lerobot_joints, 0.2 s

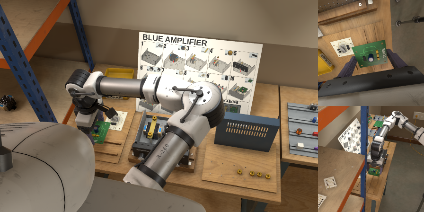R joints 34 104 -95 120 -80 79 -6, 620 184 98, 0 0 -100, -100 -1 0, 87. Torso joints 673. Base. Camera 75 -190 961, 61 17 -77, 21 -98 -4
{"j1.pos": 33.7, "j2.pos": 103.7, "j3.pos": -95.1, "j4.pos": 119.7, "j5.pos": -80.4, "j6.pos": 78.9, "j7.pos": -5.8, "grip.pos": 79, "t1.pos": 672.6, "forward.pos": 0.0, "left.pos": 0.0, "turn_left.pos": 0.0}

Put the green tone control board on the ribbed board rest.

{"j1.pos": 28.5, "j2.pos": 101.9, "j3.pos": -97.9, "j4.pos": 118.4, "j5.pos": -83.1, "j6.pos": 77.1, "j7.pos": -1.9, "grip.pos": 76, "t1.pos": 672.6, "forward.pos": 0.0, "left.pos": 0.0, "turn_left.pos": 0.0}
